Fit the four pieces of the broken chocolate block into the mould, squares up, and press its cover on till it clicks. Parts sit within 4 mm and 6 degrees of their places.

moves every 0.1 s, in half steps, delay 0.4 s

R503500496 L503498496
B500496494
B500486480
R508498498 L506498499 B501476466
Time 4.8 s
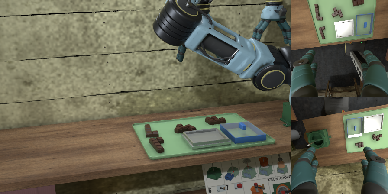C516 R614548587500600500400500493112t519434631i519566631m481566631r481434631e674509540 L540550537500600500600500507112t519566631i519434631m481434631r481566631e517516467

B501474463
B501481474
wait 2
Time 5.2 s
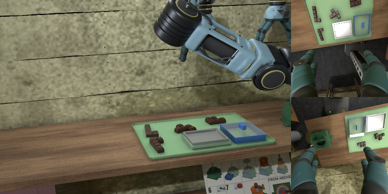C516 R624548588501600500400501498112t519434631i519566631m481566631r481434631e683508539 L547550542501600500600499502112t519566631i519434631m481434631r481566631e522516474

hold
hold
hold
hold
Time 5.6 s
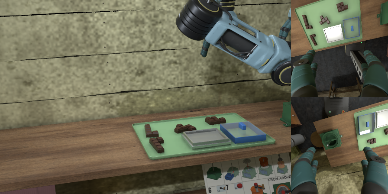C516 R638548589500600500400500503112t519434631i519566631m481566631r481434631e691509537 L559550547500600500600500497112t519566631i519434631m481434631r481566631e527517480

hold
hold
hold
hold
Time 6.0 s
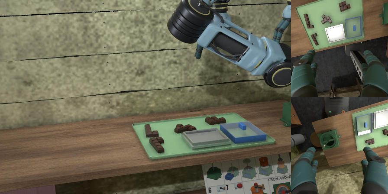C516 R636548589500600500400500503112t519434631i519566631m481566631r481434631e690509537 L557550547500600500600500497112t519566631i519434631m481434631r481566631e527516480

hold
hold
L500508504500498500500t500495500i500505500m500505500r500495500
L491522513502496499500t500488500i500512500m500512500r500488500
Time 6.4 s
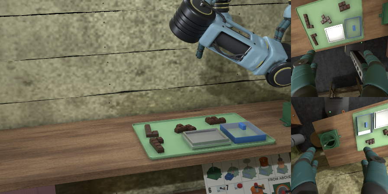C516 R635548589500600500400500502112t519434631i519566631m481566631r481434631e690509537 L557550547501600500600499497112t519566631i519434631m481434631r481566631e527516480

L479540525503494501500t500488500i500512500m500512500r500488500
L472556535504490500500t500489500i500511500m500511500r500489500
L467572548507486501500t500497501i500504501m500504501r500496501
L463586557510480502500t500489501i500517501m500517501r500483501
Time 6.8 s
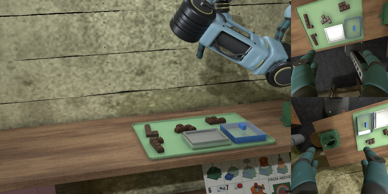C516 R636548589500600500400500503112t519434631i519566631m481566631r481434631e691509537 L557551548501600500600499498106t519561631i519438631m481438631r481562631e527517480

L458594561510476502500t500497500i500504500m500504500r500496500
L454596563512474503500t500489500i500516500m500516500r500484500
L455598565512472503500t500499499i500502499m500502499r500498499
L455598565515472504500t500504499i500495499m500495499r500505499
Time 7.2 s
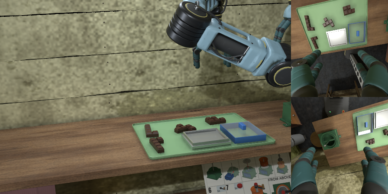C516 R636548589500600500400500503112t519434631i519566631m481566631r481434631e691509537 L551563556501600503600499506085t519550632i519450632m481450632r481550632e525521483

L455598565513472505500i500491499m500491499r500509499
L455596565513472505500
L455596565513472505500e496532548
L457598564514472507500e502518552
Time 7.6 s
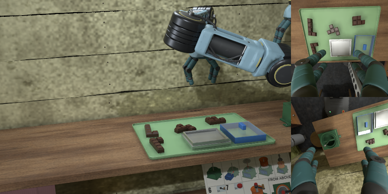C516 R636548589500600500400500503112t519434631i519566631m481566631r481434631e691508537 L544578566499600508598500520068t519544632i519459632m481459632r481541632e523525487

L460604561514474507500
L467606553511478506500
L478600537511484504500
L488588521508488503500
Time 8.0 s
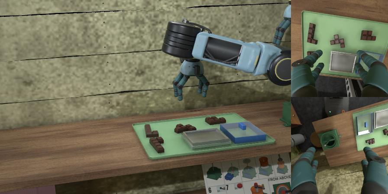C516 R636548589500600500400500503112t519434631i519566631m481566631r481434631e691508537 L535597579494599514593500538082t519550631i519451631m481451631r481549631e522531497

L495564509
L499540503
L502520499
hold
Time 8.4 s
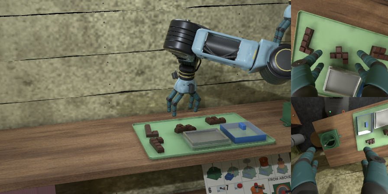C516 R636548589500600500400500503112t519434631i519566631m481566631r481434631e691508537 L530615586490598518588501548083t519550631i519451631m481451631r481549631e524531506

L502502499
hold
hold
hold
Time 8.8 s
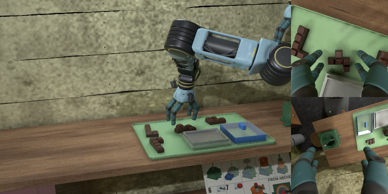C516 R636548589500600500400500502112t519434631i519566631m481566631r481434631e691508537 L529620587489598519587500549083t519550631i519451631m481451631r481549631e524532508

L503498496
hold
L500504496
L498512496
L498522496
L498528496500498500500
L498528496
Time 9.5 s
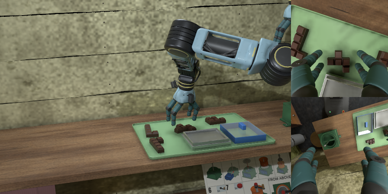C516 R636548589500600500400500502112t519434631i519566631m481566631r481434631e691508537 L529620587489598519587500549083t519550631i519451631m481451631r481549631e524532508

L501524497
L501516497
hold
hold
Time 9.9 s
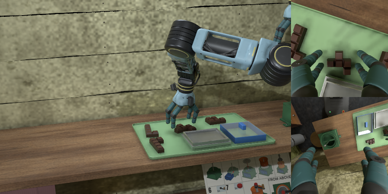C516 R636548589500600500400500503112t519434631i519566631m481566631r481434631e691508537 L529625587489598519587500549083t519550631i519451631m481451631r481549631e525533510

hold
hold
hold
L503496496
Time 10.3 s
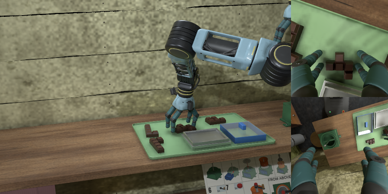C516 R636548589500600500400500503112t519434631i519566631m481566631r481434631e691508537 L528628587489598519587500550083t519550631i519451631m481451631r481549631e525533511

L505494496
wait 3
Lm500508500r500492500
hold
Lm500508500r500492500
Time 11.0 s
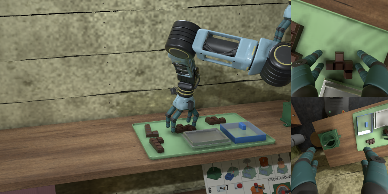C516 R636548589500600500400500503112t519434631i519566631m481566631r481434631e691508537 L529627586489598519587500550083t519550631i519451631m481451631r481549631e525533511

Lm500505500
Lm500507500r500494500
Lm500510499r500491499
Lm500511500r500490500
Lm500512500r500488500
Lm500513499r500487499
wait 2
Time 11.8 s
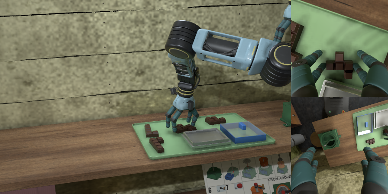C516 R636548589500600500400500503112t519434631i519566631m481566631r481434631e691508537 L529627586489598519587500550083t519550631i519451631m481458631r481542631e525533511

L501490497
L501478497
L502460495
L503444492500494500500
L509436482500468500500
L518436472500436500500
L526452461501408502500
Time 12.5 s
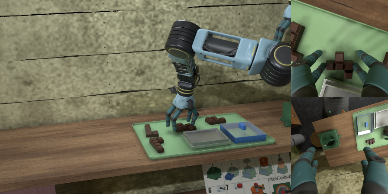C516 R636548589500600500400500503112t519434631i519566631m481566631r481434631e691508537 L529624586489598519587500550083t519550631i519451631m481458631r481542631e525533510

L529470453501394502500
L530486451500388500500e515472513
L530492451500386500500e515480517
L528496452498386501500
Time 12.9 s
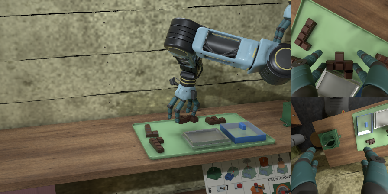C516 R636548589500600500400500503112t519434631i519566631m481566631r481434631e691508537 L531615583484598515568499573083t519550631i519451631m481458631r481542631e524529506

L527498454498388501500
L525498455500388500500
L526498457500388500500
L525498455500386500500
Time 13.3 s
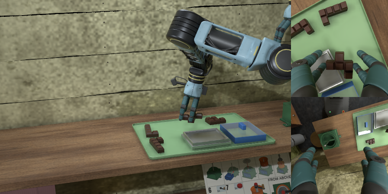C516 R636548589500600500400500502112t519434631i519566631m481566631r481434631e691509537 L536613575478598503509499600083t519550631i519451631m481458631r481542631e527525508

L525498455500386500500
L527498454500386500500
L526498452500388500500
L528498447500388500500
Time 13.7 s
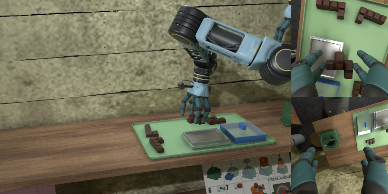C516 R636548589500600500400500502112t519434631i519566631m481566631r481434631e691509537 L540613567481598488445499584083t519550631i519451631m481458631r481542631e528523510

L529500444500390500500
L529508444499402498500
L527516450499422498500
L521522464500450500500
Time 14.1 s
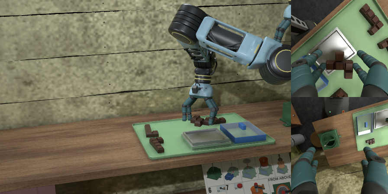C516 R636548589500600500400500502112t519434631i519566631m481566631r481434631e691509537 L544613560491598480408499539083t519550631i519451631m481458631r481542631e528522508

L512520479
L507514490
L502508495
L503504496
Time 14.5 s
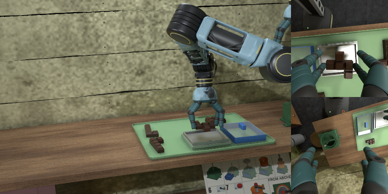C516 R636548589500600500400500503112t519434631i519566631m481566631r481434631e691509537 L549616551504598479402500482083t519550631i519451631m481458631r481542631e526521501

hold
hold
hold
L504502498502500499500
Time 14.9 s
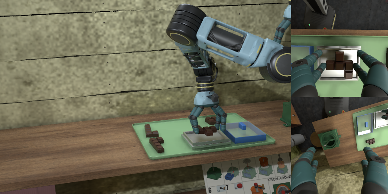C516 R636548589500600500400500502112t519434631i519566631m481566631r481434631e691509537 L550618550504598479402499478083t519550631i519451631m481458631r481542631e526522501

L504506500505500497500
L504512498
L504518498
L501520497
L502518499
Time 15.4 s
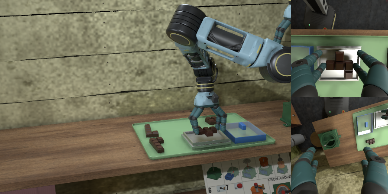C516 R636548589500600500400500503112t519434631i519566631m481566631r481434631e691509537 L550619550505598479402500479083t519550631i519451631m481458631r481542631e526522501

L501514497
L501510497
L501506497
hold
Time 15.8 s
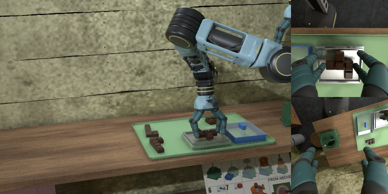C516 R636548589500600500400500502112t519434631i519566631m481566631r481434631e691509537 L550622550505598481402501479083t519550631i519451631m481458631r481542631e525524501

hold
hold
Lm500501500r500499500
L504494498m500499500r500499500
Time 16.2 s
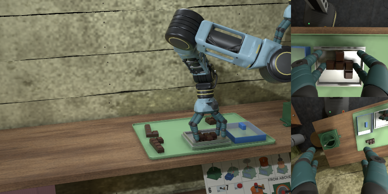C516 R636548589500600500400500503112t519434631i519566631m481566631r481434631e691509537 L550624550505598481402501479083t519550631i519451631m481458631r481542631e525525502

L504488498t500502500i500498500m500498500r500502500
L502480499t500501500i500499500m500498500r500502500
L504466505
L509452515t500499500m500494500r500506500
L520448544504500503500
L529456572508498503500
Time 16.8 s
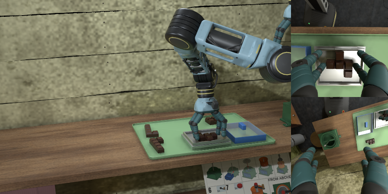C516 R636548589500600500400500503112t519434631i519566631m481566631r481434631e691509537 L550623550505598481402501479084t519550631i519450631m481457631r481543631e525525502

L539472599512496503500
L547486615514494502500
L553496623517494503500
L556500626518494505500
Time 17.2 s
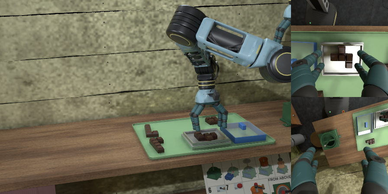C516 R636548589500600500400500503112t519434631i519566631m481566631r481434631e691509537 L552615557504598483402500478084t519550631i519450631m481451631r481549631e527522504

L556502626518494505500
L554508620518494505500
L545528601516496501500
L534544573512498501500
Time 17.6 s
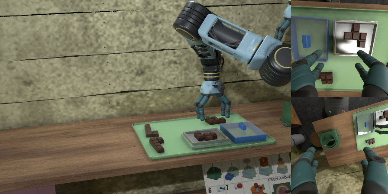C516 R636548589500600500400500503112t519434631i519566631m481566631r481434631e691509537 L560613578502600490403499475084t519550631i519450631m481451631r481549631e535520521

L519546542509498500500
L508534518
L503520505
L500510500
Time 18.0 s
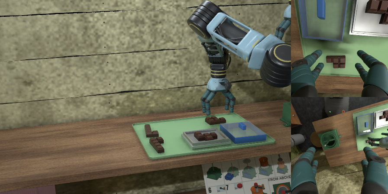C516 R636548589500600500400500503112t519434631i519566631m481566631r481434631e691509537 L567617596500600498404499472084t519550631i519450631m481451631r481549631e546523534

hold
hold
hold
hold
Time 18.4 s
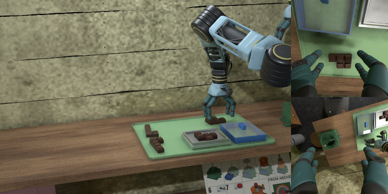C516 R636548589500600500400500503112t519434631i519566631m481566631r481434631e691508537 L568622599500600500404500471084t519550631i519450631m481451631r481549631e548525537

L500506496
L500514496
L498524496
L499526498
L501524497
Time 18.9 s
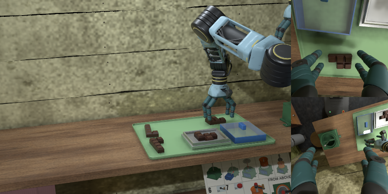C516 R636548589500600500400500503112t519434631i519566631m481566631r481434631e691509537 L568623599500600500404500471084t519550631i519450631m481451631r481549631e548525537

L501518497
hold
hold
hold
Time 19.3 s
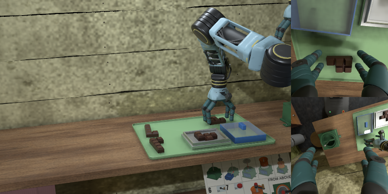C516 R636548589500600500400500503112t519434631i519566631m481566631r481434631e691509537 L568627599500600500404500471084t519550631i519450631m481451631r481549631e549527538

hold
Lm500509500r500491500
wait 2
Lm500505500r500496500
Lm500507500r500493500
